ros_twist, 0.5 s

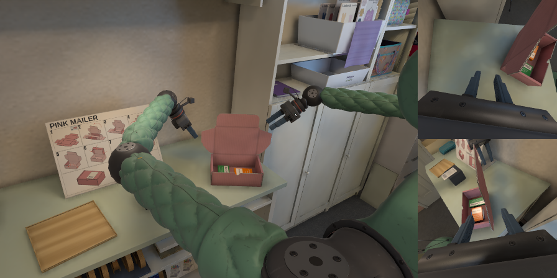R 854 -279 230, 30 71 -64, 91 -42 -3, 60. L 1027 13 149, -8 -57 -82, -99 11 2, 31. Base. Camera -65 473 782, 78 -39 -49, -42 -91 4

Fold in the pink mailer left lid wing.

right_twist: {linear: {x: 0.021, y: 0.052, z: -0.047}, angular: {x: -0.01, y: -0.01, z: 0.00}}
right_gripper: {position: 0.036}
left_twist: {linear: {x: 0.000, y: 0.000, z: 0.000}, angular: {x: 0.00, y: 0.00, z: 0.00}}
left_gripper: {position: 0.031}
cmd_vel: {linear: {x: 0.000, y: 0.000}, angular: {z: 0.000}}
